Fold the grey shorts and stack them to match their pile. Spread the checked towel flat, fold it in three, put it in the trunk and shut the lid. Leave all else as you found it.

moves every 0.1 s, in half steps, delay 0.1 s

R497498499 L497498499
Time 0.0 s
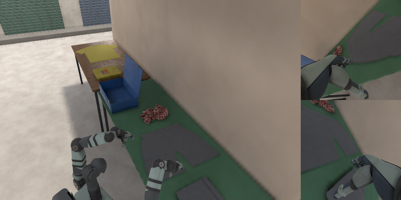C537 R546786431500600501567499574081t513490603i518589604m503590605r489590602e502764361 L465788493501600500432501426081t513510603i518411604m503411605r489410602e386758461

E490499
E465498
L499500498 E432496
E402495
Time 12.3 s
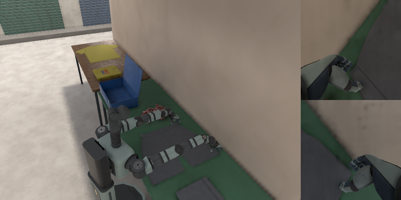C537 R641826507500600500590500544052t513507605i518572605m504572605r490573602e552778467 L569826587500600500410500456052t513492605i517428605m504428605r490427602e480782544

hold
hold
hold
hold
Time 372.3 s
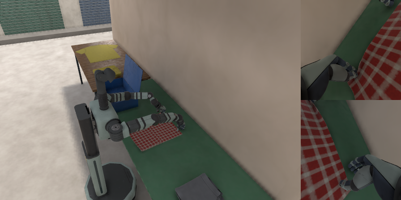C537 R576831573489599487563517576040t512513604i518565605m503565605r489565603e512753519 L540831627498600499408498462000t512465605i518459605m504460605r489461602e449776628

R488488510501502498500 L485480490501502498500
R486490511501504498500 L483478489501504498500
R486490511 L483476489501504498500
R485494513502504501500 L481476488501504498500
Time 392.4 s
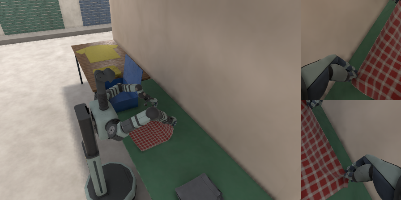C537 R554800556514598516564479574000t512534605i518542606m502539606r489538603e507710484 L521800617519598505405520475000t512465605i518459605m504460605r489461602e432764644

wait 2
B494500500
B482499500
B466499500
B453498500
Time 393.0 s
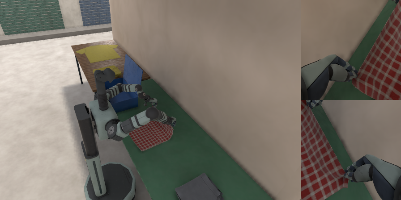C537 R553801556513598516564480574000t512534605i518542606m502539606r489538603e505709483 L519801617519598505405520475000t512465605i518459605m504460605r489461602e429764643

B444498499
B441497499
B442498500
B448498500
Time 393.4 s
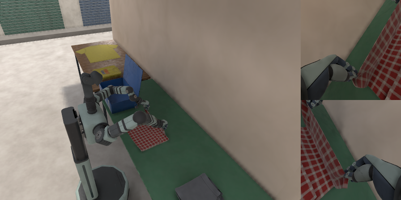C537 R531799544514598516564479573000t512534605i518542606m502539606r489538603e485709472 L498799605520598506405521475000t512465605i518459605m504460605r489461602e410764632

B458498500
R502502501 B471499500
B486499500
hold
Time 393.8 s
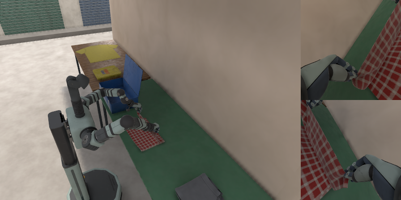C537 R515799534514598516564479573000t512534605i518542606m502539606r489538603e468710463 L481799596520598506405521475000t512465605i518459605m504460605r489461602e393764623

hold
hold
hold
hold
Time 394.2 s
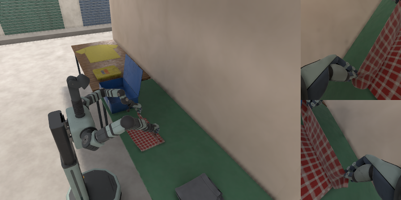C537 R517801535513598516565479573000t512534605i518542606m502539606r489538603e469710463 L483801596519598505405520475000t512465605i518459605m504460605r489461602e394764623

hold
hold
hold
hold
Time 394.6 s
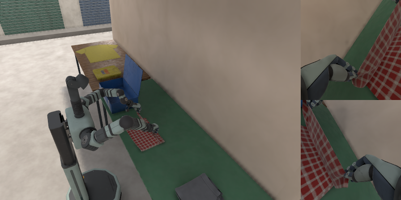C537 R515800535514598516565479573000t512534605i518542606m502539606r489538603e468710463 L482800596520598505405520475000t512465605i518459605m504460605r489461602e393764623

hold
hold
R491502496503500499500 L491502496501500498500
R488510492504502497500 L486508493501500494500
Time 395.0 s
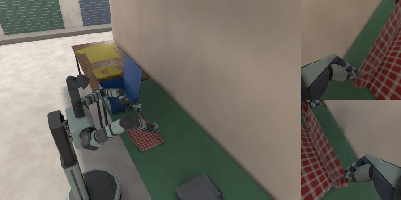C537 R515800535514598516564479573000t512534605i518542606m502539606r489538603e468710462 L482800596520598505405520475000t512465605i518459605m504460605r489461602e393764623

R483516489505502494500 L480516490502500492500
R477520489508502493500 L475520488503500490500
R472524484509502491500 L471524486504500487500
R470526483510502489500 L469526485503500486500
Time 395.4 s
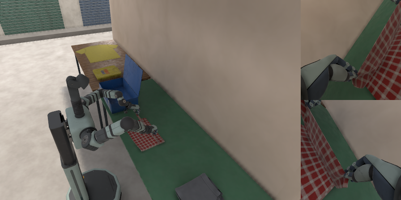C537 R512804533518596520565473571000t512534605i518542605m502539606r489538603e470712460 L478803594526596507407527475000t512465605i518459605m504460605r489461602e387768625

R470528483510502489500 L468528484503500486500
R470528483511502492500 L468528484503500486500
R470528483508502493500 L468526484504500488500
R470526483507502495500 L469526482503500490500
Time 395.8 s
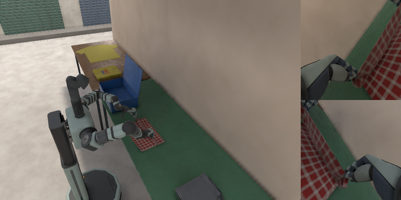C537 R506810530525593527564463568000t512535605i518542605m502539606r489538603e473718457 L472810591535593509410537476000t512464605i518459605m504460605r489461602e376773627

R469526485507502495500 L470526483502500492500e458526499
R469528485505502494500 L470526483502500492500
R469528485504502495500 L470526483502502492500
R469526485504500495500 L469526485502500492500
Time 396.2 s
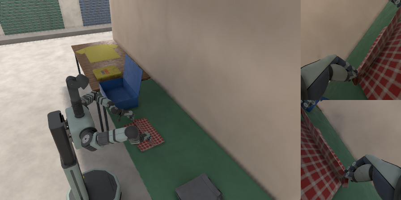C537 R500815527529591530563458565000t512535605i518542605m502539606r489538603e477726455 L466816588540591511412542477000t512464605i518460605m504460605r489461602e368778627

R471524486504500495500 L473524487501500494500
R474524485504502495500 L477520489501500494500
R478518489504502497500 L482516491501500494500
R485512490504502497500 L486512493
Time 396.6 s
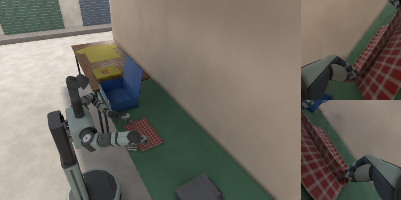C537 R495821524532589532563455563000t512535605i518542605m502539606r489538603e480736453 L461821585544589511414545477000t512464605i518460605m504460605r489461602e365783625

R491506496 L491506496502500496500
hold
hold
hold
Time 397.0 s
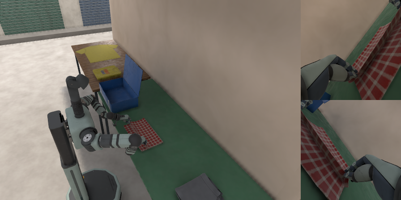C537 R493822523533588533563453562000t512535605i518542605m502539606r489538603e480739453 L459822585545588512415547478000t512464605i518460605m504460605r489461602e365784624

hold
hold
R495500497501498498500 L495500497501500498500
R491504496504498497500 L491504496500500496500
R486510493507500495500 L487508491502500492500
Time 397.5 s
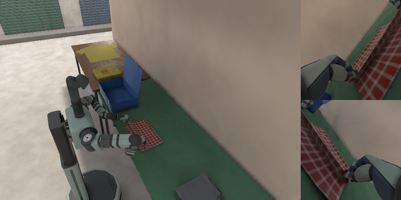C537 R493822523534588534562452562000t512535605i518542605m502539606r489538603e480741453 L459823584547588512415548478000t512464605i518460605m504460605r489461602e365786624

R482512491508500493500 L485512490503500490500
R482512491508500493500e501566489 L482514491503500490500
R482512491508500493500e497566483 L481514493504498488500
R482514491508500493500e495566479 L482516491503498490500
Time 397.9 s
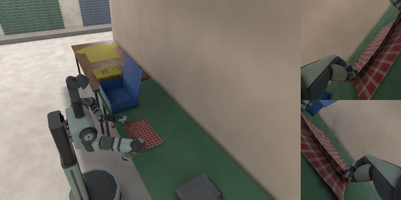C537 R490824522538584538560446559000t512535605i518542605m502539606r489538603e481751451 L456825583552584513418554479000t512464605i518460605m504461605r489461602e364790621

R482514491506500492500e492562480 L484516492503500490500
R484512492506500492500e488558479 L483516494504500491500
R484512492507500495500e485554477 L484516492504500493500
R486510493504500495500e487540480 L487512494501500494500
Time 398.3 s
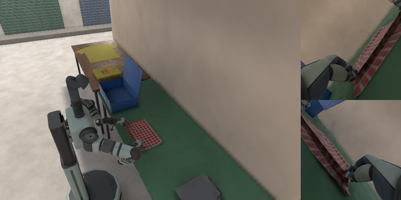C537 R487827520542581542557441557000t512535605i518542605m502539606r489538603e479764447 L453829582557580516422559480000t512464605i518460605m504461605r489461602e362795618

R491506496504500495500e490528484 L491508496500500496500
R495502497e494516490
hold
hold
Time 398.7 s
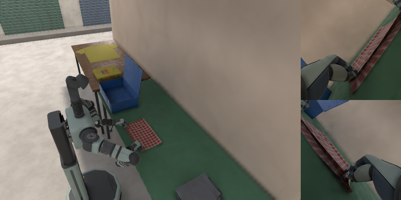C537 R486829519544578544556438555000t512535605i518542605m502539606r489538603e477771443 L452830581559579516424561480000t512464605i518460605m504461605r489461602e361797617

hold
hold
hold
L497500501
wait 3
R496502500504500495500e491520482 L496500498501500494500
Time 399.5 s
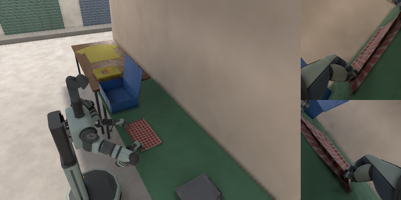C537 R486829519544579544556438555000t512535605i518542605m502539606r489538603e477771443 L452830581559579516424561480000t512464605i518460605m504461605r489461602e360797617

R494502499508500493500e479538470 L495502497504500488500
R493502496510500489500e476542468 L493504496504500487500
R493502496510500489500e476540472 L493504496505500485500
R493502496512500490500e476538477 L493504496503500484500
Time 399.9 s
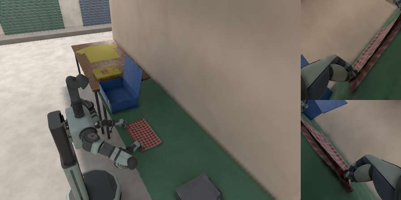C537 R485829519548574548552432552000t512535605i518542605m502539606r489538603e472779437 L451831581565574517429568481000t512464605i518460605m504461605r489461602e359799615

R493502496512500490500e477534480 L493502496503500486500e488516488
Re486520488 L495500497502500492500
hold
hold
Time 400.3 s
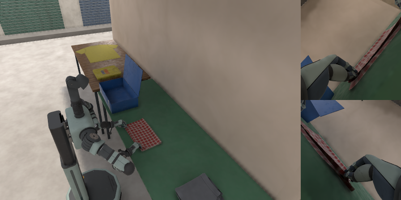C537 R484829519552568552549427548000t512535605i518542605m502539606r489538603e469784434 L450831581571568519434573482000t512464605i518460605m504461605r489461602e358801613

hold
hold
hold
Rt504530484 Lt505470484i497517491m500508495
Rt503522489i498488494m502495496r500503500 Lt503479490i498511495m500504497r500498501
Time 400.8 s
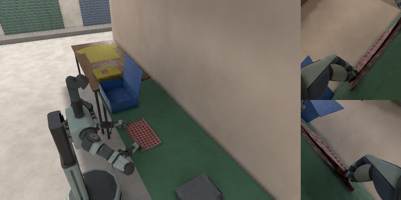C537 R484829519552568552549427548000t512535605i518542605m502539606r489538603e469784434 L450831581571568519434573482000t512464605i518460605m504461605r489461602e358801613

Rt501507496i499498498m501503498r500505499e495502491 Lt501494497i499500499m499497499r500494501
Rt500497500i499504500m501507500r500507500 Lt501504500i499495501m498493501r500494500
Rt499496500i497505500m500506500r500506500 Lt502506500i500492501m499493501r500494500
Rt499496501i498503500m500505500r500505500 Lt502507501i500494500m500494501r500496500
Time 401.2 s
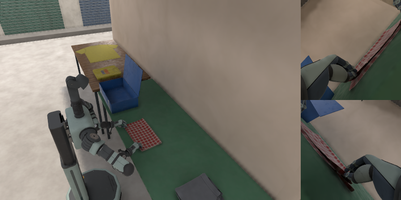C537 R485829519552568552549427548000t513533604i519546606m503546605r489544602e468785433 L450831581571568519434573482000t512465604i518454606m503455605r489455602e358801613

Rt500497500m500502500 Lt501506501m500496500
Rt500499500i499500500 Lt500502500i500500499m500499500
Rt500499500i500501500m500501500r500503500 Lt500502500i500499500m500499500r500497500
R496498498t500498500 Lt500501500
Re494504490 L496496498t500502500i500498500m500498500r500497500e493504496
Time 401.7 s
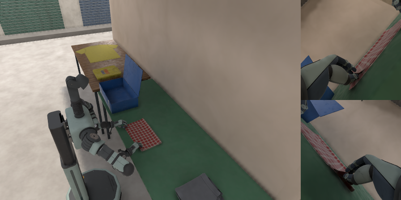C537 R485829519552568552549427548005t512531605i517548606m503548605r489548602e468785433 L450831581571568519434573482006t513470605i518451605m503451605r489452602e358801613

R495496497t500496500i500504500m500504500r500504500 Lt500503500i500497500m500497500r500496500e490504497
R495494497t500499500i500502500m500501500r500501500e491504487 L495494497t500501500i500499500m500499500r500498500
R493494496t500496500i500504500m500504500r500504500e490506488 L493494496t500504500i500496500m500496500r500496500
R489492495501502498500t500499500i500501500m500501500r500501500e488508488 L489494495501498498500t500502500i500498500m500498500r500499500e488508492
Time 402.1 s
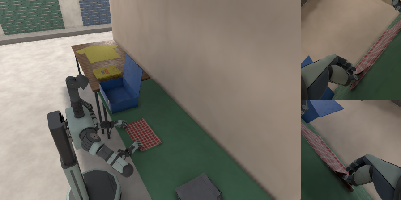C537 R484829518552568551549427548010t512528605i518551606m503551605r489551602e467785431 L450831580571568519434573482011t513472605i518449605m503449605r489448602e356802613

R484490492t500496500i500504500m500504500r500504500e486512488 L484492492501496498500t500505500i500495500m500495500r500496500e483512485
R479490488501504498500t500499500i500501500m500501500r500501500e483516489 L477490489501496498500t500501500i500499500m500499500r500499500e479514483
R476490486504506497500t500496500i500504500m500504500r500504500e479522488 L475490488501496498500t500504500i500496500m500496500r500496500e479514483
R475492488504506497500t501499500i500501500m500501500r500501500e474526485 L477490489502496496500t500501500i500499500m500499500r500498500e479514483
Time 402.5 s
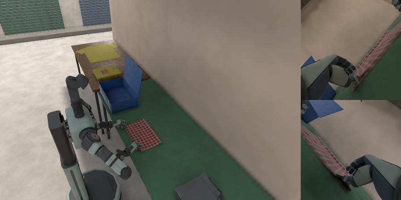C537 R481827517553568551549426547016t512525605i518554606m503553605r489554602e464788429 L447829579571567521435574481018t513476605i518445605m503445605r489445602e353804610

R477492489502506496500t501496500i500504500m500504500r500504500e469528482 L478490489500496496500t500505500i500496500m500496500r500495500e482512482
R477494489502506496500t500499500i500501500m500501500r500501500e465528481 L478492489500496496500t500501500i500499500m500499500r500499500e483512485
R478494489504506497500t500496500i500504500m500504500r500504500e464528482 L478492489502496496500t500504500i500496500m500496500r500496500e494508490
R483494489503506499500t500499500i500501500m500501500r500501500e467524486 L482494491t500501500i500499500m500499500r500499500e504504495
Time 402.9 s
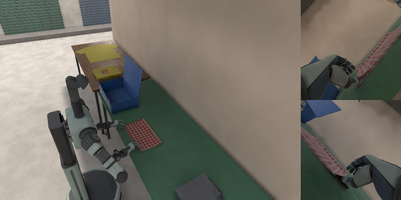C537 R476826514557565549549424543022t513522605i518556606m503557605r489557602e455795424 L442827577572565523438576480024t512479605i518442605m503442605r489442602e349807606

R487496491501506498500t500496500i500504500m500504500r500504500e472518489 L486496493501498498500t500504500i500496500m500496500r500496500e509502500
R490498493t500493500i500506500m500506500r500506500e479514492 L490498497t500507500i500494500m500494500r500494500e506500501
R493498496t500492500i500507500m500507500r500507500 L494500499e504500502
hold
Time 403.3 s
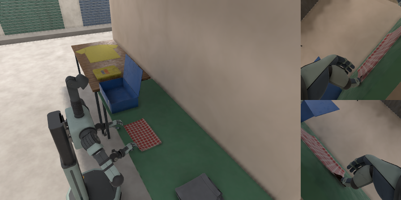C537 R474825512560565548550424541032t513517605i518562606m503562605r489563602e451798422 L439827576573564525439577479034t512484605i518437605m503437605r489436602e350807607

hold
Rt500499500
L498498499
hold
R497500501
hold
